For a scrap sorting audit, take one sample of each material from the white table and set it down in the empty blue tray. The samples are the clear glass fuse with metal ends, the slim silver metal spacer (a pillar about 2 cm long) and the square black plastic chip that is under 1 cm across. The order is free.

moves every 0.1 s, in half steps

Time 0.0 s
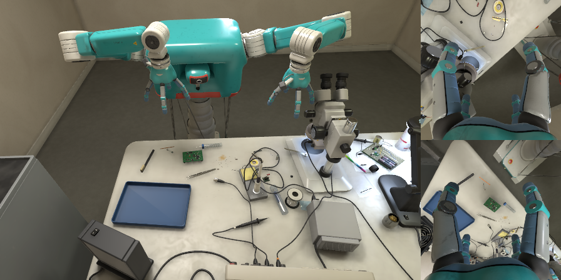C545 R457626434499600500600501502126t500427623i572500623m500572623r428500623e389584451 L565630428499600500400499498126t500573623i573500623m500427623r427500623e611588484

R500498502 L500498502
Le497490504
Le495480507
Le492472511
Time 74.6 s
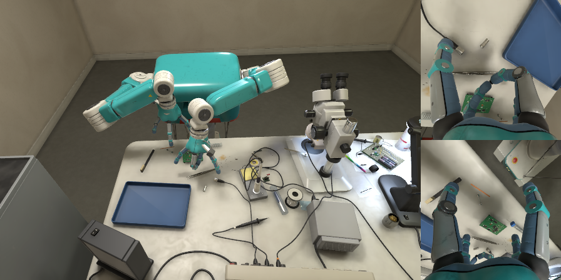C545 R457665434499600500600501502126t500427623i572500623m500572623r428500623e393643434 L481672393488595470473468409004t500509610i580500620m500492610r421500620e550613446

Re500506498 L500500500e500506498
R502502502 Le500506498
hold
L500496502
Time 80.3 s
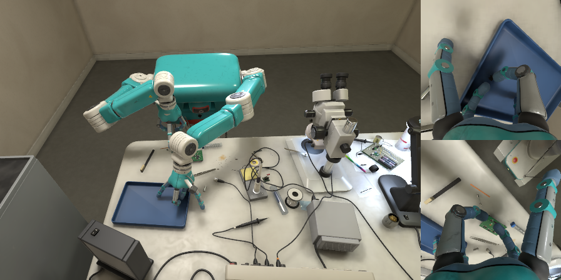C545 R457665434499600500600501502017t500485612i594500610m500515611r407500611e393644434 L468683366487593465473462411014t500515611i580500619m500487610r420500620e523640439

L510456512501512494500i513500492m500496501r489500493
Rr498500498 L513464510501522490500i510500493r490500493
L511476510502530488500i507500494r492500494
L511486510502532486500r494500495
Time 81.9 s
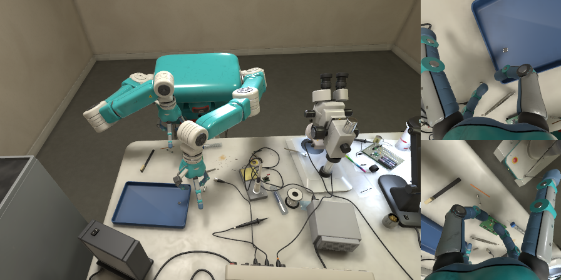C545 R457665434499600500600501502017t500485612i594500610m500515611r408500612e393644434 L479675373492598481405487473020t500517611i596500608m500484611r404500609e529635438

R493510495500484500500e483502504 L513498508505534491500
R489512492500476500500e477496507 L513500510503534492500
R489514492500470500500e476490509 L515500510503536492500
R489514492500468500500e476492509 L515498508505536493500
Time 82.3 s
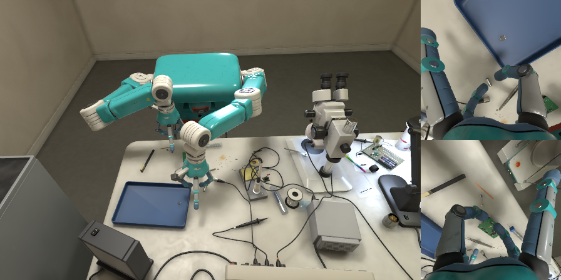C545 R455668432499600500598501518017t500485612i594500610m500515611r408500612e389643435 L482676375494599486400494499020t500517611i596500608m500484611r404500609e530635438

R489514492498466498500e478492509 L511498510505534493500
R489514490498466498500e482488510 L513498510505534495500
R489512490500468500500e478492509 L515500510505536495500
R489512492500468500500e482488510 L513500510505536495500
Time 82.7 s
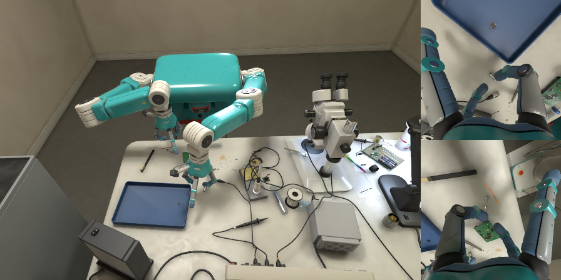C545 R453672430500600500591500542017t500485612i594500610m500515611r408500612e385641437 L485676376495599491403498526020t500517611i596500608m500484611r404500609e532636437

R489514492500468500500e480492509 L513500510505534495500
R491512493498472500500e487490508 L517498511505530497500
R491512493500480500500e489494506 L521502511505524497500
R495506495500490500500 L515500508502514498500
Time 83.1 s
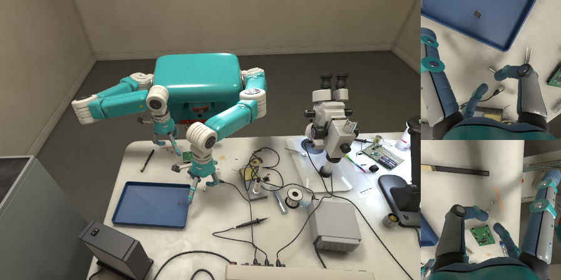C545 R451675428500600500580500560017t500485612i594500610m500515611r408500612e382639439 L488677378497600495412500547020t500517611i596500608m500484611r404500609e535636437

hold
hold
L500498502
hold
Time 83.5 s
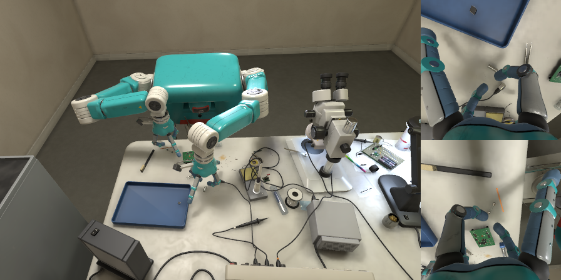C545 R451676427500600500579500561017t500485612i594500610m500515611r408500612e381639439 L489677379497600495413500549020t500517611i596500608m500484611r404500609e536635436

L500498502
L500510500502500498500
L498526498507500497500
L498540498507498497500
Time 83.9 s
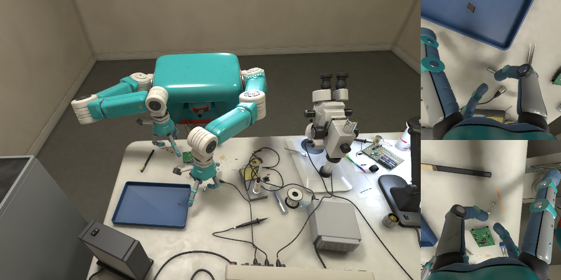C545 R451676427500600500579500561017t500485612i594500610m500515611r408500612e381639439 L489681379498600499413499549020t500517611i596500608m500484611r404500609e534637436

L498542500505498497500
L500534502502500498500
L500524502
L502510500
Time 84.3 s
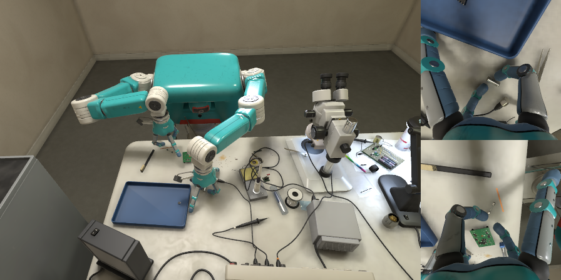C545 R451676427500600500579500561017t500485612i594500610m500515611r408500612e381639439 L489689378499600500412499548019t500517611i596500608m500484611r404500609e534642435

L500500502
hold
hold
Lt500498501m500502501
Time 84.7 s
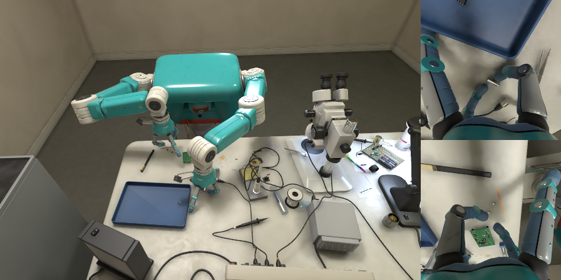C545 R451676427500600500579500561017t500485612i594500610m500515611r408500612e381639439 L489689378499600500412499548019t500516611i596500608m500484611r404500609e534642435

Lt500496501m500504501
L500500500
Lt500496500m500505500
Lt500496500m500505500
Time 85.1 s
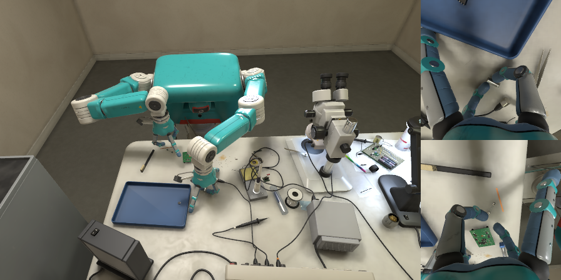C545 R451676428500600500579500561017t500485612i594500610m500515611r408500612e381639439 L489689378499600500412499548010t500512611i596500608m500488611r404500609e534642435

Lt500496500m500505500
L500500502t500496500m500504500
Lt500500499m500501499
Lt500498498i499500501m500504497r503500502
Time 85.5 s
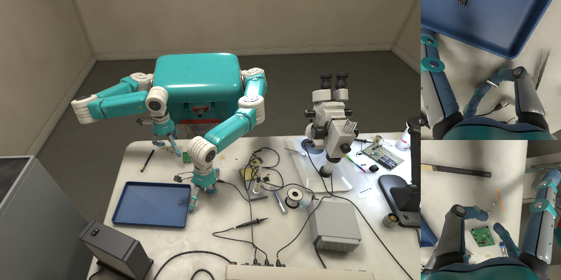C545 R451676427500600500579500561017t500485612i594500610m500515611r408500612e381639439 L489689378499600500412500548005t500509611i596500608m500491611r404500609e534642435

Li497500503m500505496r505500504
Li495500504m500505497r505500504
Li495500504m500504498r505500504
L500500502i495500504r505500504
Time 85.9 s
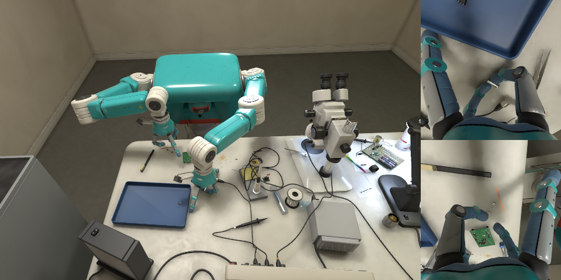C545 R451676427500600500579500561017t500485612i594500610m500515611r408500612e381639439 L489689378499600500412499548004t500509610i593500611m500491610r408500611e534642435

Li495500504r505500504
hold
hold
hold
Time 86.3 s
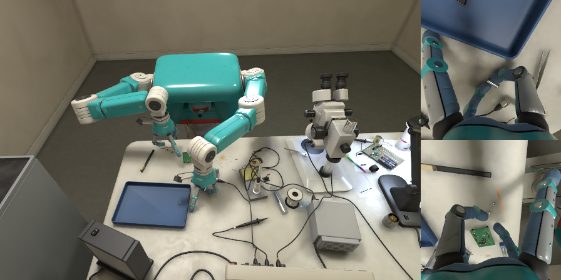C545 R451676428500600500579500561017t500485612i594500610m500515611r408500612e381639439 L489689378499600500412499548004t500509610i593500611m500491610r408500612e534642435

L500496502
L500488502
L500476500i495500504r505500504
L500466500t500497498i494500504r506500504
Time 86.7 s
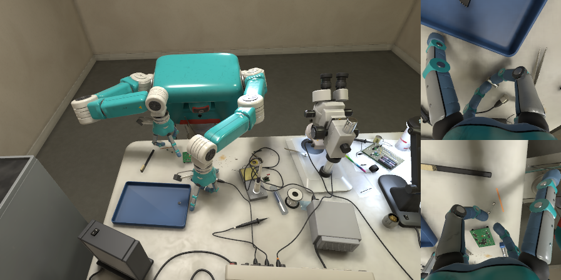C545 R451676427500600500579500561017t500485612i594500610m500515611r408500612e381639439 L489686378499600500412499548004t500509610i589500615m500492610r412500615e533641436

L500466502i494500504r506500504
L500470502t500497499i494500504r506500503
L500480502i494500503r505500503
Lm500504498r504500502
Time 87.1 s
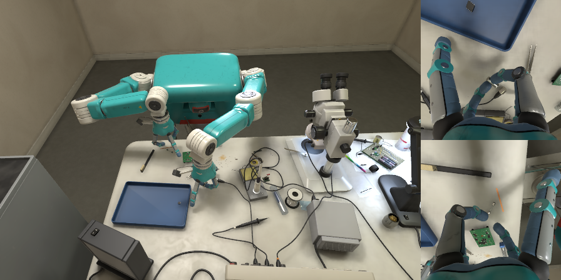C545 R451676427500600500579500561017t500485612i594500610m500515611r408500612e381639439 L488681378499600500412499548004t500509610i582500619m500492610r419500619e531639437

hold
hold
hold
L498486502500494502500
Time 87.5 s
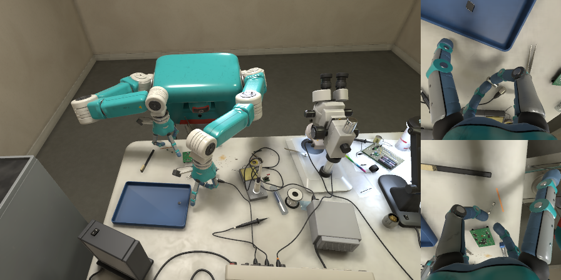C545 R451676427500600500579500561017t500485612i594500610m500515611r408500612e381639439 L489681378499600500412499548003t500508611i580500619m500492611r420500620e531639437

L494476501497488506500
L486474502495480509500
L482478499494474513500r499500500
L476482498496470516500i501500500
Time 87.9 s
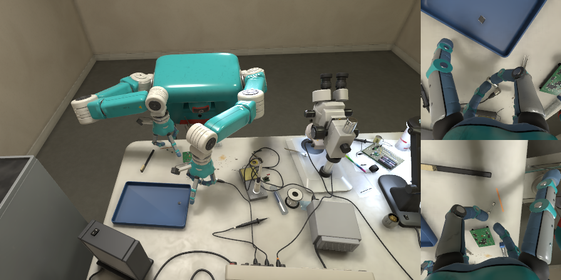C545 R451676427500600500579500561017t500485612i594500610m500515611r408500612e381639439 L485676378492600496406493533003t500508611i580500619m500492611r420500620e533636437

L474486498496468516500r499500499
L470492496495468518500i502500499r499500499
L472494496495470518500
L472496496497470518500
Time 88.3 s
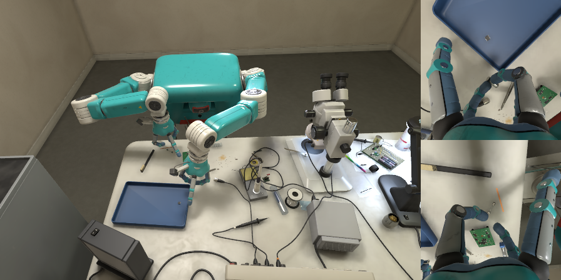C545 R451676427500600500579500561017t500485612i594500610m500515611r408500612e381639439 L479675377481598490402482510003t500508611i582500619m500492611r419500619e535636437

L470498496499470518500
L470498496499470518500
L470498496499470518500
L472498496501470520500
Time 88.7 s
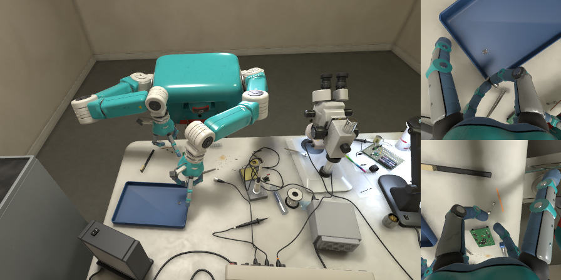C545 R451676427500600500579500561017t500485612i594500610m500515611r408500612e381639439 L472675375470594485406468487003t500508611i582500618m500492611r419500619e536637436

L470498496501472520500
L464498495501474518500
L456500494504476517500
L451512491502486510500
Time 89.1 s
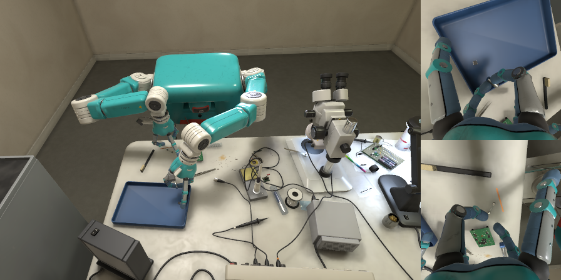C545 R451676427500600500579500561017t500485612i594500610m500515611r408500612e381639439 L463676373461590480415457470003t500508611i582500618m500492611r418500619e535639436

L449524488
L463532492
L480534497
L492530497
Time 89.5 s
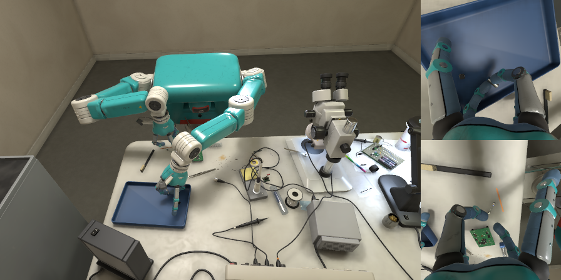C545 R451676427500600500579500561017t500485612i594500610m500515611r408500612e381639439 L456684372461590480415456469003t500508611i582500618m500492611r418500619e524643437

L496520499
L500506502
hold
hold
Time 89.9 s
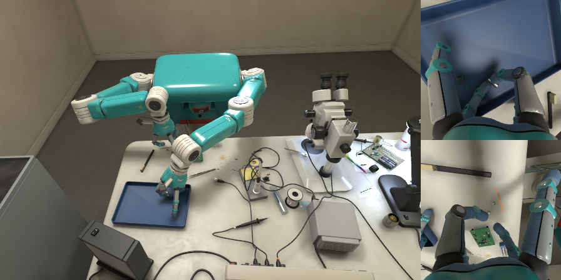C545 R451676427500600500579500561017t500485612i594500610m500515611r408500612e381639439 L456685372461590480415456470003t500509611i582500618m500492611r418500619e524645437

Lt500498499m500503499r499500500
L500496502t500499500m500501500
L500494502t500501500m500499500r501500500
L500492502t500502500m500497500r501500500
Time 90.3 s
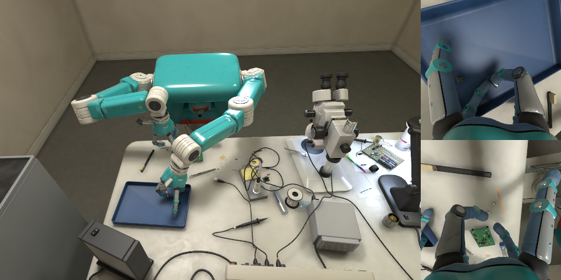C545 R451676427500600500579500561017t500485612i594500610m500515611r408500612e381639439 L456685372461590480415456469004t500509611i582500618m500491611r418500619e524645437

L502480502t500504499m500496499
L506468503t500508500i505500497m500492500r494500497
L513456506i509500494r490500494
L523448511i510500494r489500492
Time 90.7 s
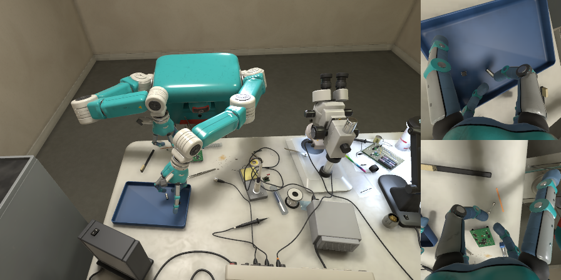C545 R451676427500600500579500561017t500485612i594500610m500515611r408500612e381639439 L458678372461590480415456469018t500516611i587500615m500485611r412500615e525642437

L542450516501500496500i508500494r491500493
R500498502 L562456521501502492500i507500495
R502504502 L575464523501506482500r496500497
R501512504500502500500 L581472524502510474500
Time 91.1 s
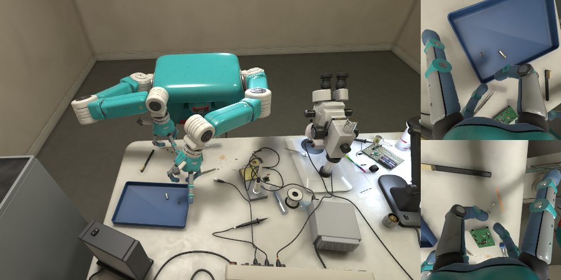C545 R451677428500600500579500561017t500485612i594500610m500515611r408500612e381639439 L472670377469593481411465472021t500517611i594500610m500483611r405500609e539635436

R501520504500506500500 L581476524502512470500i503500497
R503526505500506500500 L579478524505512468500r499500499
R503530505500504500500 L571480523504512472500
R500530502 L562482519504510476500i503500498
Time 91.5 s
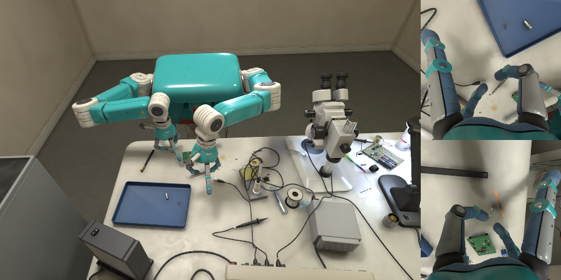C545 R451683428500600500582500558017t500485612i594500610m500515611r408500612e381642438 L489666381488598485403485480021t500517611i594500611m500483611r404500609e547629438

R500522502 L550486516504506484500
R500516502 L535490511503504492500
L519492507501502496500i501500499
hold
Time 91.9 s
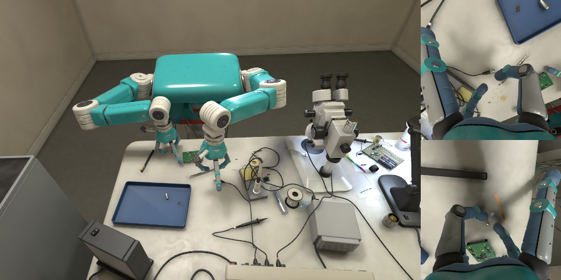C545 R451687428500600500582500558017t500485612i594500610m500515611r408500612e381645438 L496665383494599487402492482021t500517611i597500608m500483611r404500608e551627439

hold
hold
R500498500
R500502500
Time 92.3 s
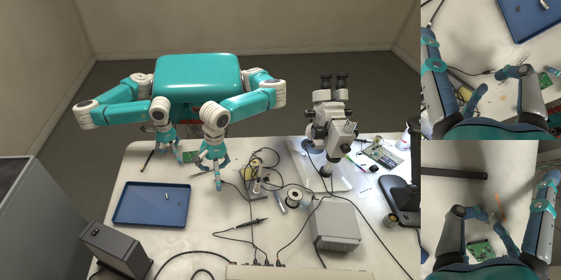C545 R451687428500600500582500558017t500485612i594500610m500515611r408500612e381645438 L496664383494599487402492482021t500517611i597500608m500483611r404500608e551627439

R500508502
R500510502
R500508502
R500508502
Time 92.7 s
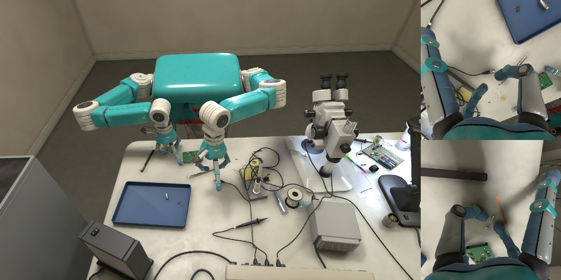C545 R451689428500600500582500558016t500485611i594500610m500515611r408500612e380646438 L496664383494599487402492482021t500517611i597500608m500483611r404500608e551627439

R500496502
Rt500499500r495500496
hold
Rr498500498
